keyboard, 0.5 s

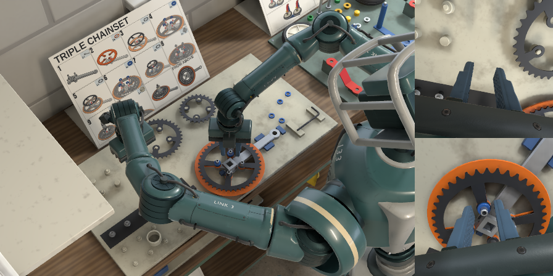R 12 1300 889, 0 100 0, 100 0 -10, 30. L -238 1271 840, 1 100 -2, 76 0 64, 30. Base. Camera 1347, -3 81 58, 100 4 0

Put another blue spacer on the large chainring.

R> a1 r21 w53 e16 L> d50 f14 s55 i1 q31 l7
